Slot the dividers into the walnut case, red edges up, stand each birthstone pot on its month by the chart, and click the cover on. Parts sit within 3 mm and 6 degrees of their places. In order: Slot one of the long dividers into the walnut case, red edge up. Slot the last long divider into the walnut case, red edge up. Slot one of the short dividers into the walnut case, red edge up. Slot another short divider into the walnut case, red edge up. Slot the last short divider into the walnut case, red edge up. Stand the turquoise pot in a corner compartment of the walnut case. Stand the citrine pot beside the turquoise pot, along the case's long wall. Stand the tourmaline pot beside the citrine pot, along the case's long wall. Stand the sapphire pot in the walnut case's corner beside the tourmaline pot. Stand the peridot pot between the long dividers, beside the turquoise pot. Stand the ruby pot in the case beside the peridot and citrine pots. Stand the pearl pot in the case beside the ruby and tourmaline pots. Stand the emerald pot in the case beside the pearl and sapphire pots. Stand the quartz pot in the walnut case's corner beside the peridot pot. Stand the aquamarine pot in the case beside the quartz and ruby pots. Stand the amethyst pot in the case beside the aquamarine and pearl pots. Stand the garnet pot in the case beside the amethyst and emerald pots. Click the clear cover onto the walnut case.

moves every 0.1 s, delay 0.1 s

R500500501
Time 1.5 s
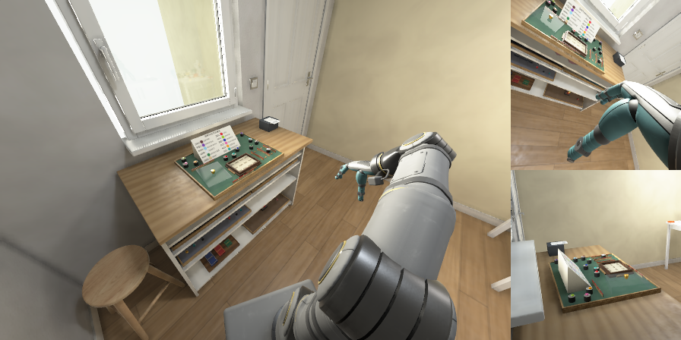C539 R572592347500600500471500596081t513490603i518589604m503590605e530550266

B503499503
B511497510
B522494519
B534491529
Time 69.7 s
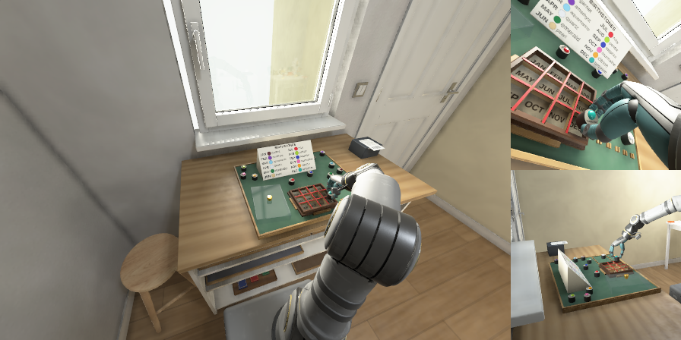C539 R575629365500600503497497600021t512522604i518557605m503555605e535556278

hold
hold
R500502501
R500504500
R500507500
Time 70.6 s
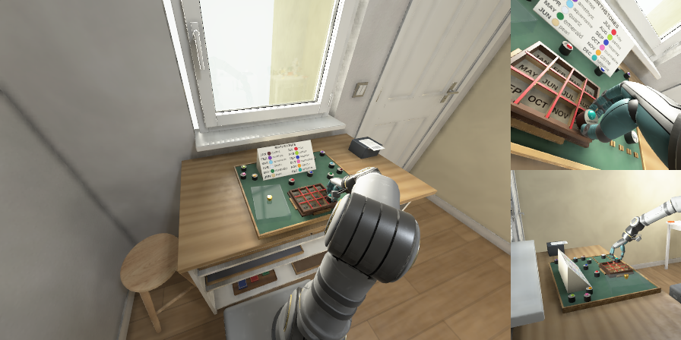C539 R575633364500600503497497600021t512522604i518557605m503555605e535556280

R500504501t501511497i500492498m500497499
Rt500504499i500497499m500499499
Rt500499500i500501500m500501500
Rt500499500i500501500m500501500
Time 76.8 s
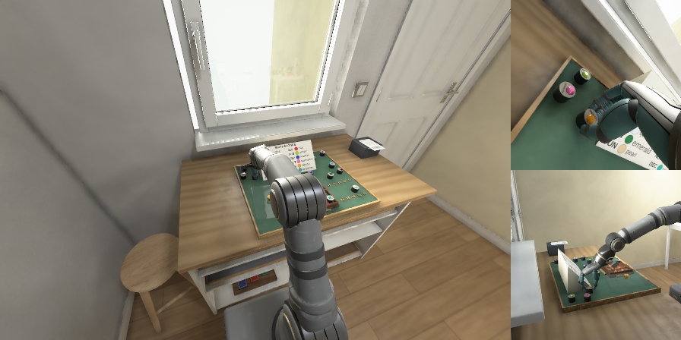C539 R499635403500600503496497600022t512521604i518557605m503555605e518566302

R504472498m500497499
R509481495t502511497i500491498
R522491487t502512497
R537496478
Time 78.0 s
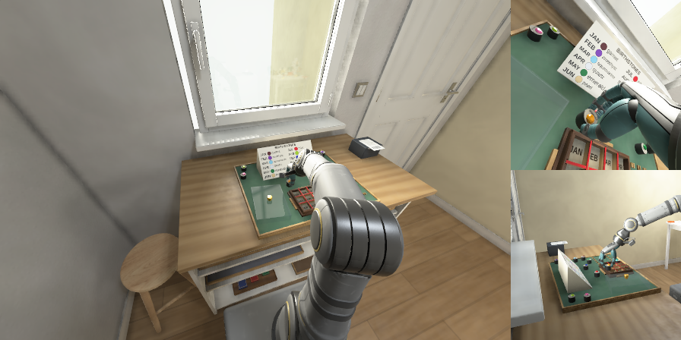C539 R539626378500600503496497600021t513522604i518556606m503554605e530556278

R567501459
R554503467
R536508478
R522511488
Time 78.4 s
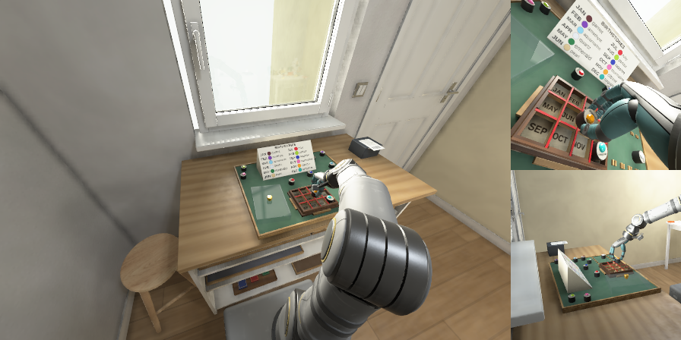C539 R562627364499600503496497600021t513522604i518556606m503554605e532555271

R510510495
R504507498
hold
hold
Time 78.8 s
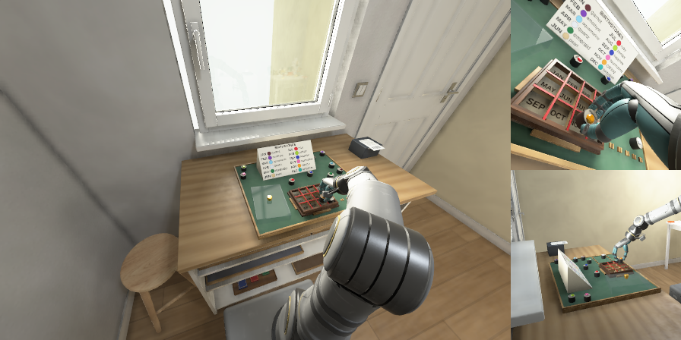C539 R566629361500600503496497600021t513522604i518556606m503554605e532555272

hold
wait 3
R500499502
hold
hold
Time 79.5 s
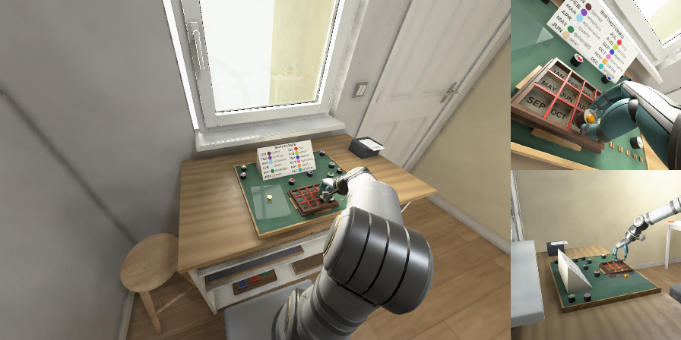C539 R566629362500600503496497600021t513522604i518556606m503554605e532555272

R500500501
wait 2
R500502500
R500504500
R501507500
R501509500
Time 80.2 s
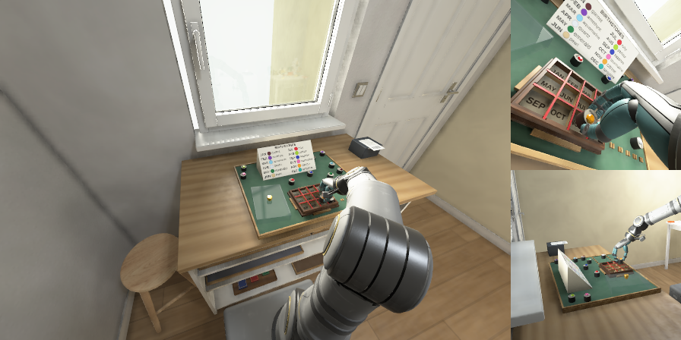C539 R566630362500600503496497600021t513522604i518556606m503554605e532555273

R501509501
R500509501
R500507501
Rt502511497i499492498m500497499
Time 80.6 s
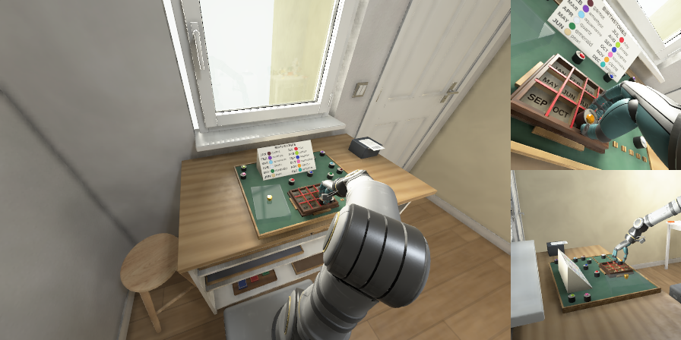C539 R567633362500600503496497600021t513522604i518556606m503554605e533555274

R500502500t501504499i500497499m500499499
Rt500499500i500501500m500501500
Rt500499500i500501500m500502500
Rt500498500i500502500m500502500
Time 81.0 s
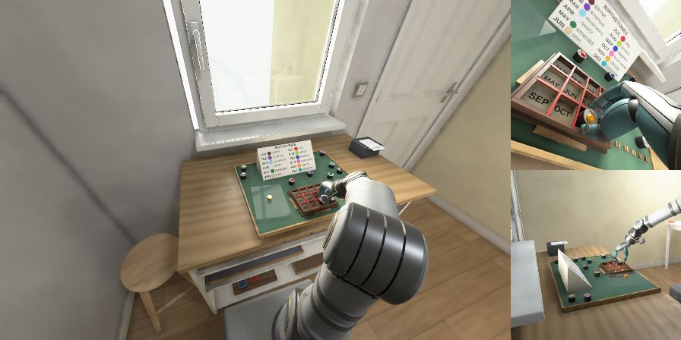C539 R567634362500600503496497600023t513521604i518557606m503555605e533555274

Rt500497500i500502500m500502500
Rt500495500i500504500m500504500
Rt500494500
Rm500503500
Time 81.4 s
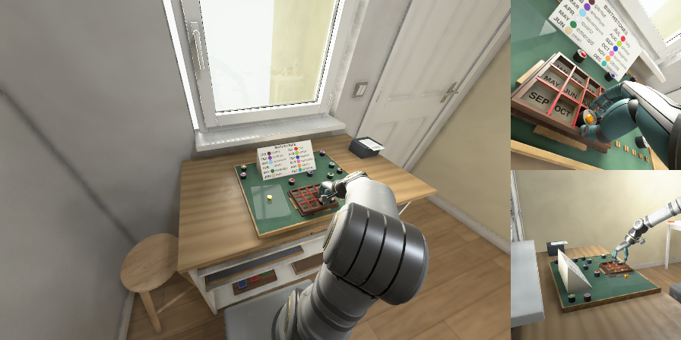C539 R567634362500600503496497600028t513519604i518560606m503558605e533555274

Rt500499500m500502500
Rt500502500i500499500
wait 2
R500497501
R500494501
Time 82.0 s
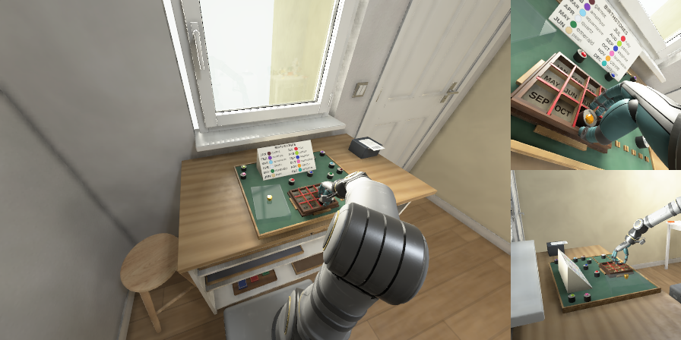C539 R567634362500600503496497600032t513517604i518562606m503561605e533555274

R498488501
R495484503t499498500i499502499m500503500
R485484508
R472488515i500502500
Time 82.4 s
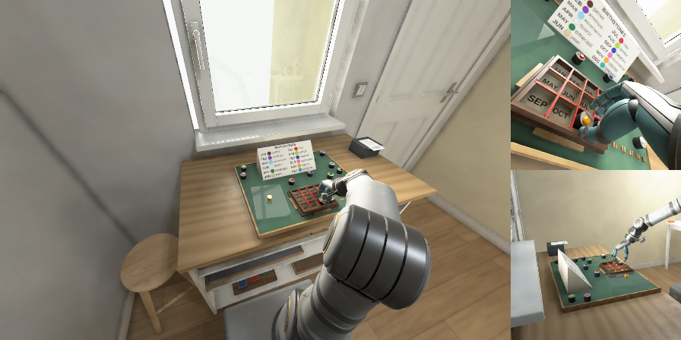C539 R566631362500600503496497600033t513517604i518562606m503562605e532555273

R455493524
R440497532t500499500
R429498538
R422499541
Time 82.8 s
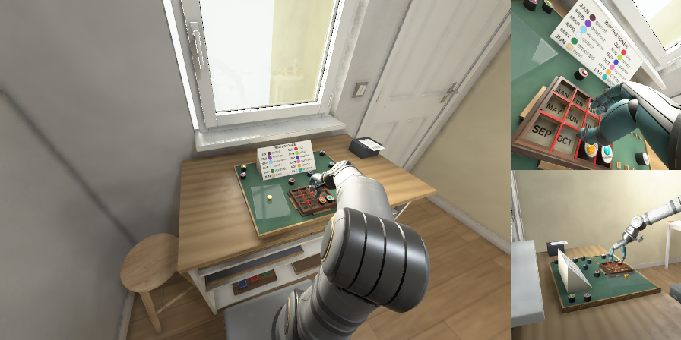C539 R555628368500600502496498600036t512515604i518564605m503564605e531555273

R419499542
R418500543
R418500543
R418500542
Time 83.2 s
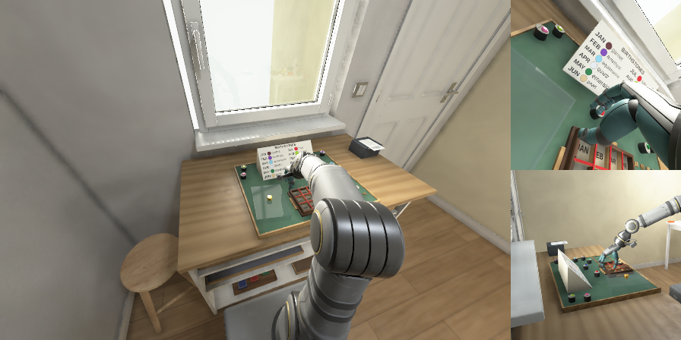C539 R531628381501600502496498600037t512515604i518564605m503564605e529556280

R418500542
R420502542
R425506539
R433510535
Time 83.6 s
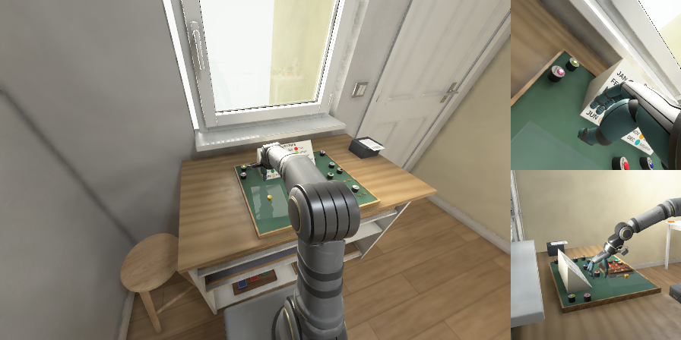C539 R503628395500600502496498600037t512515604i518564605m503564605e521562296

R448511526
R463510519
R480507511
hold
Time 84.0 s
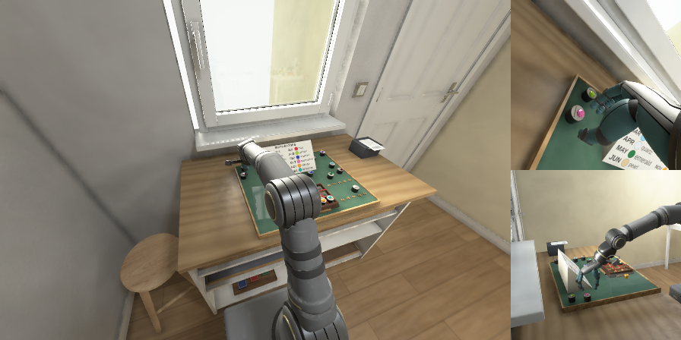C539 R487631404500600502496498600037t512515604i518564605m503564605e515568304

R498501502
hold
R500499500
hold
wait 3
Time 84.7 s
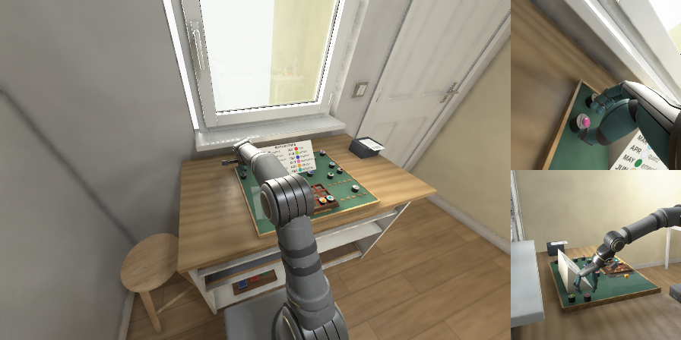C539 R485632405500600503496497600037t512515604i518564605m503564605e514569305

R501500499
hold
hold
R501499500
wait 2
R501503501
R501506501
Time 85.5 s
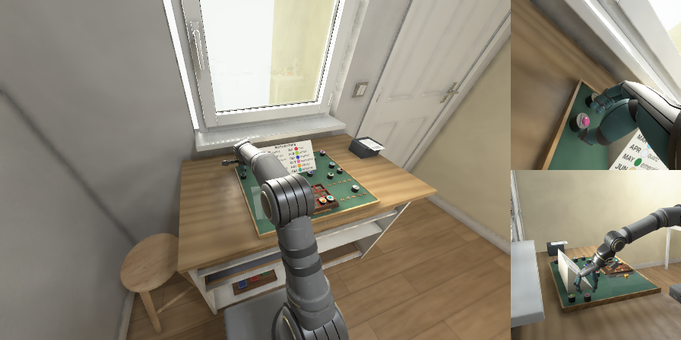C539 R485632404500600503496497600037t512515604i518564605m503564605e514568305

R501510501
R501512500
R501512500
R500510500t500503500i500497500m501497500
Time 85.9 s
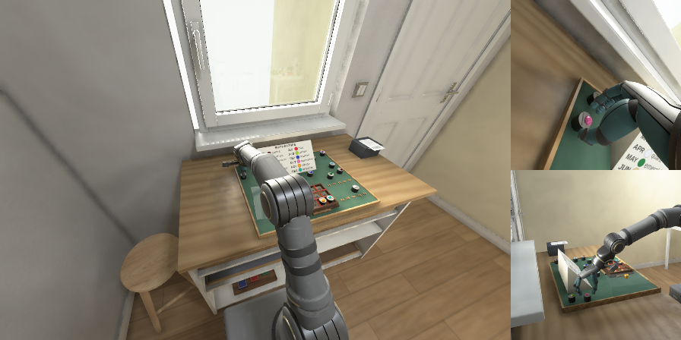C539 R485634405500600503496497600037t512515604i518564605m503564605e514569305

R500506500t500505500i500494500m501495500
Rm500495500
Rt500504500i500494500m500495500
Rt500504500i500494500m500495500
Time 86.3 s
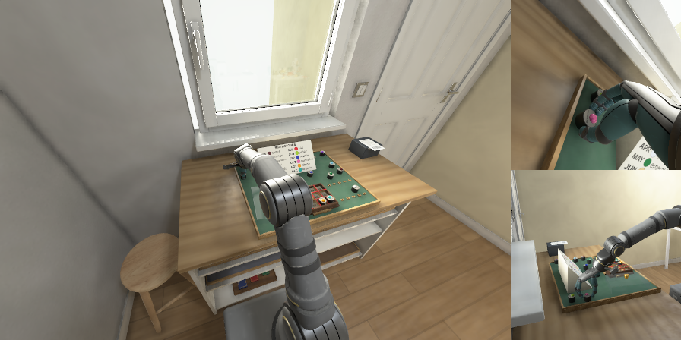C539 R485637404500600503496497600027t513519604i518559606m504559605e514569306

Ri500496500m500495500
Rt500498500i500500499m500495500
Rm500495500
Rt501504499i499496499m500499499
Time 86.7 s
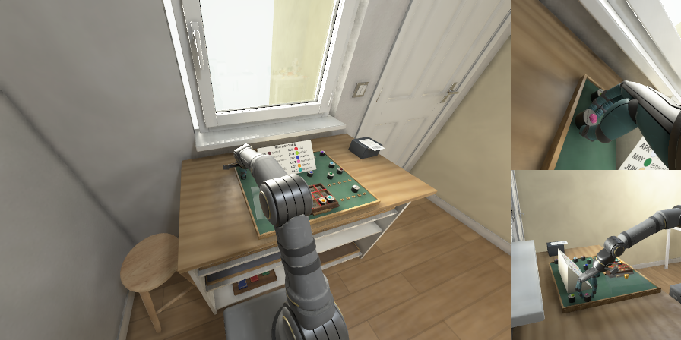C539 R485637404500600503496497600024t512519605i518557606m504555606e514569306

Rt501511498i499492499m500500499
R501499500t501512498
R502497499t501511498i500492498m500498499
R505493498t501511498i500491498
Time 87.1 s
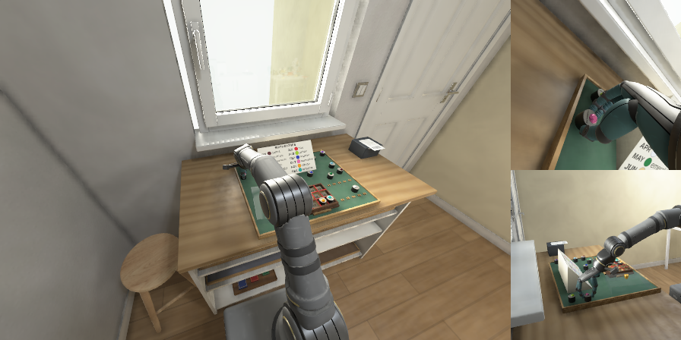C539 R485637404500600503496497600022t513520604i518556606m504554605e514569306

R515486491m500497499
R527480484
R544476473500501500500
R559475464
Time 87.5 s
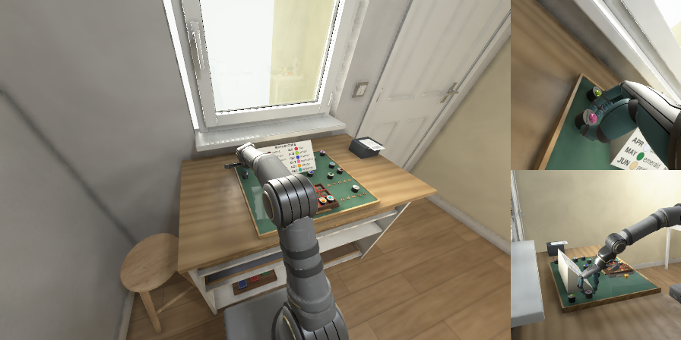C539 R490633401500600503496497600021t512520604i518556606m503553605e518565300

R569479457
R575485453t501513497i499490497
R577492452499500500500t501515496i499489496
R578496451i499488496m500497499
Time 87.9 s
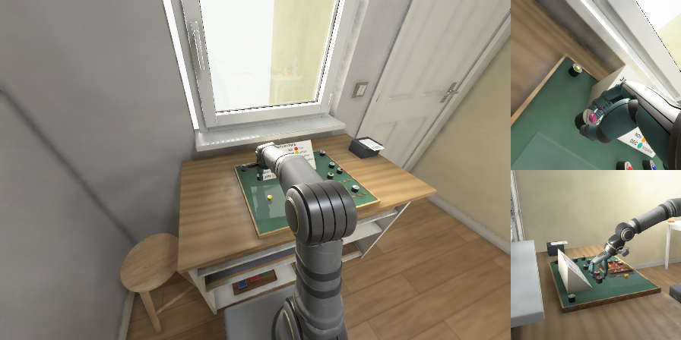C539 R508627390500600503497497600021t512520604i518555606m503553605e525559289

R578498451
R578499451t502515496
R577500452
R574502454
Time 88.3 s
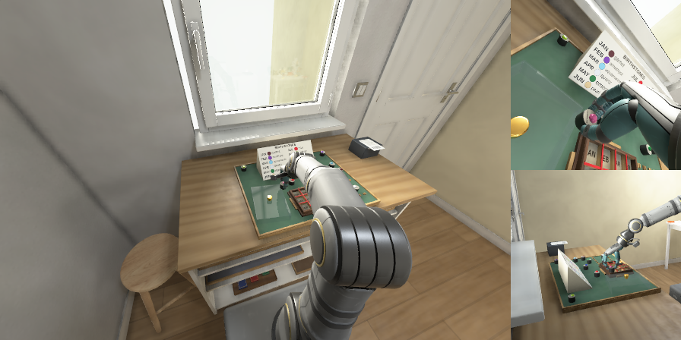C539 R532626375500600503497497600021t512521604i518555606m503553605e529555274

R564505461
R551508468
R534510479
R520509488
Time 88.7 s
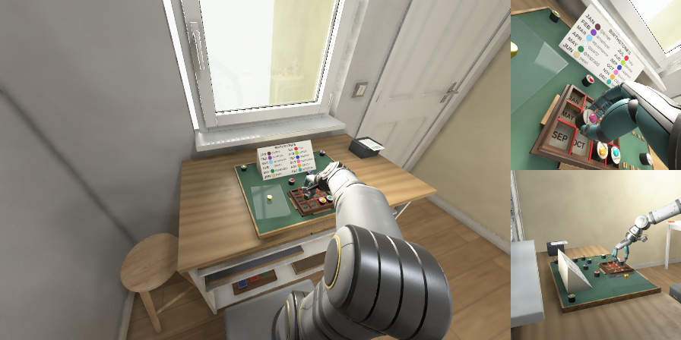C539 R554627361499600503497497600021t512521604i518555606m503553605e531555265

R510506495
hold
hold
hold
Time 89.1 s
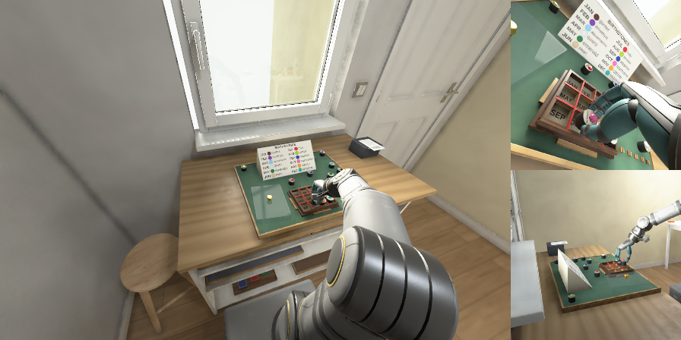C539 R558629359500600502497498600021t512521604i518555606m503553605e531555266

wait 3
R499501501
Rt503515496i499488496m500498500
hold
hold
R500501502
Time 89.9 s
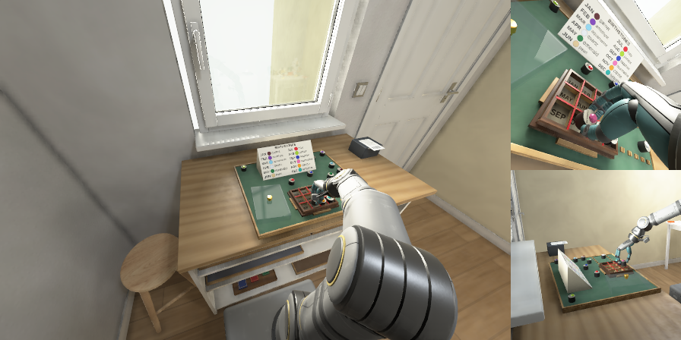C539 R558630359500600502497498600021t512521604i518555606m503553605e531555266

R501503502
R501506502
R501509501
R501510501
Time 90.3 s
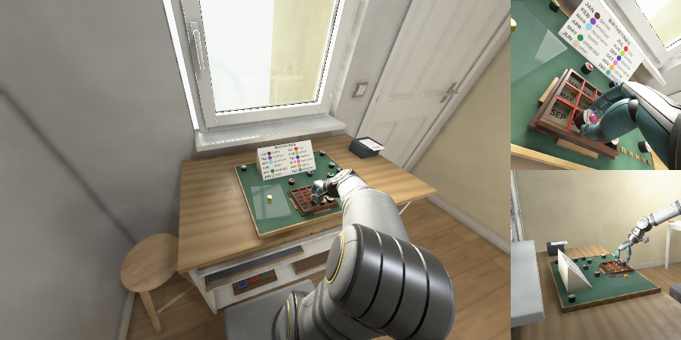C539 R558631359500600502497498600021t513521604i518555606m503553605e531555267

R500509501
R500507501
Rt501511497i500490497m500499499
Rt500504499i500497499m500499500
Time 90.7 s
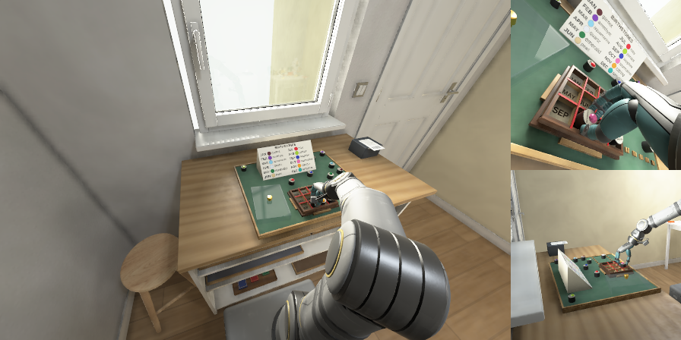C539 R558633359500600502497498600021t513521604i518555606m503553605e531555268

Rt500499500i500501500m500501500
Rt500499500i500501500m500502500
Rt500498500i500502500m500502500
Rt500498500i500502500m500503500
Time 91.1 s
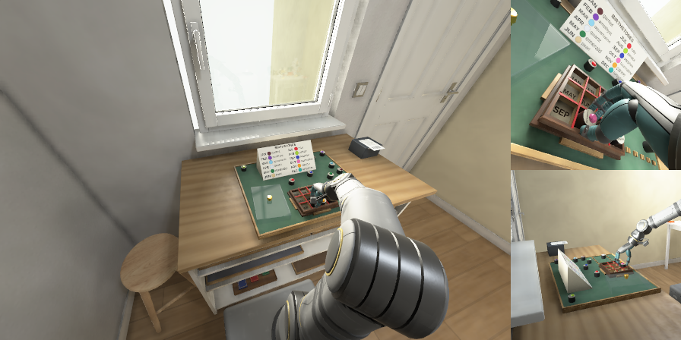C539 R558634359500600502497498600024t512519604i518557606m503554605e531555268

Rt500495500i500505500m500506500
Ri500504500m500506500
hold
Rt501501500
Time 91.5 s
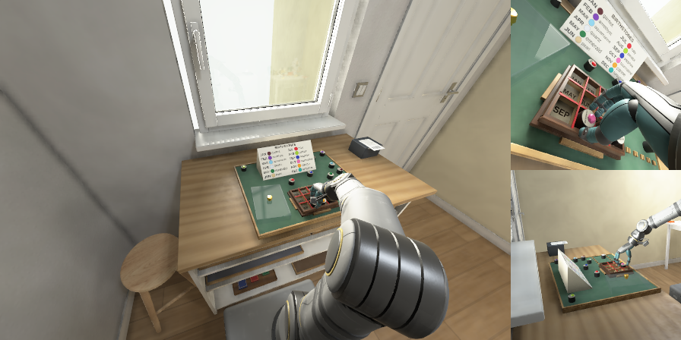C539 R558634359500600502497498600034t512515604i518562606m503560605e531555268

hold
Rt500502500i500499500
hold
Rt500501500
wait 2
R500497500
R500494501
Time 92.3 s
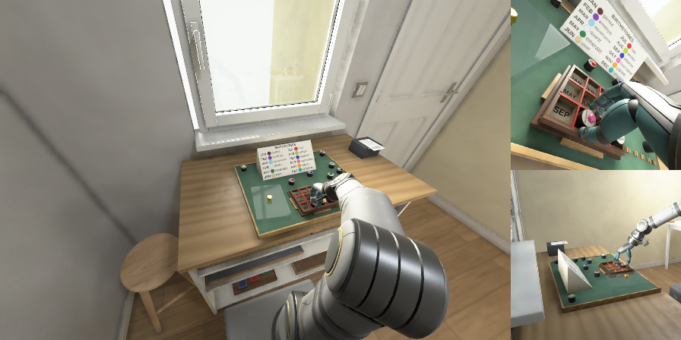C539 R558634359500600502497498600032t513517604i518561606m503561605e531555268

R501488502
R501484506t500498500i500503500m501503500
R503485517
R506488531
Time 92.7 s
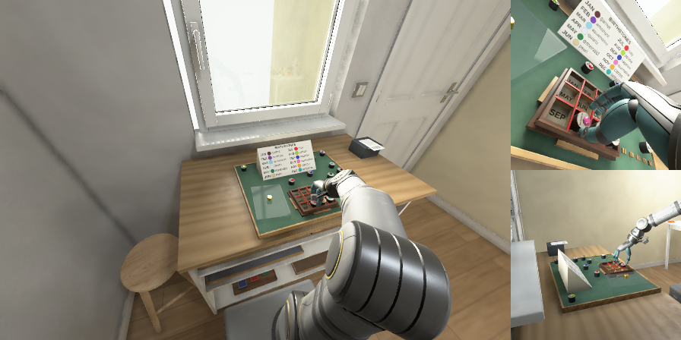C539 R558629361500600502497498600035t513516604i518563606m504564605e531555268

R509493551
R512496568
R514500580
R515503586
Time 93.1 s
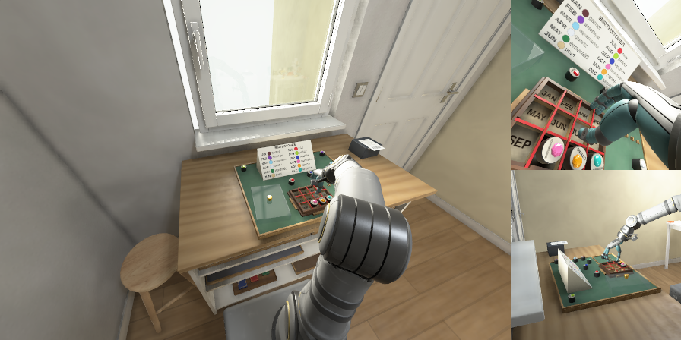C539 R562627379500600502497498600037t513515604i518564606m504564605e533557285

R514507583
R513511575
R510512559e508536552
R507511542e505529537
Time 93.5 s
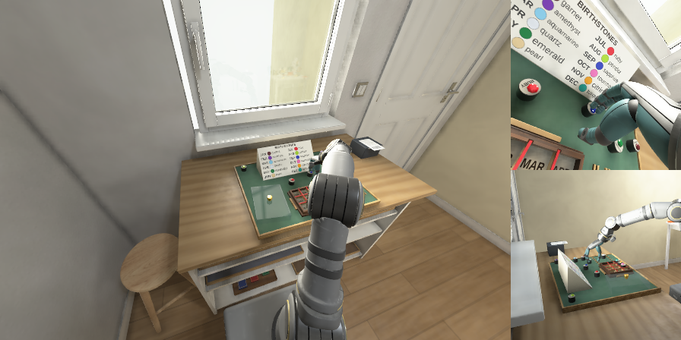C539 R566630402500600501497499600037t513515604i518564606m504564605e536568306

R504507524
R501504512
hold
hold
